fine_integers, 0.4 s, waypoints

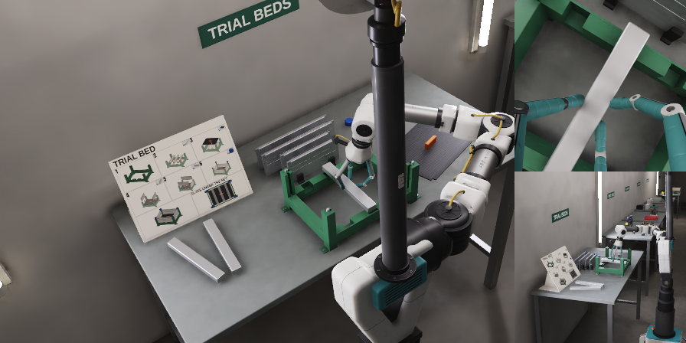R 525 -290 88, 24 5 -97, 1 -100 -5, 36, tips 0 -30 199, 18 11 198, -18 11 199. Base. Camera -566 518 1368, 69 -31 -66, -51 -85 -14
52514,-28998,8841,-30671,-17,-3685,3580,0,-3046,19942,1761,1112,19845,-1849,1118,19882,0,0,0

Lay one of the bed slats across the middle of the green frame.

51816,-29066,7145,-30667,-5,-3278,2127,0,-1518,19568,1413,21,19614,-1555,193,19676,-9,1,0
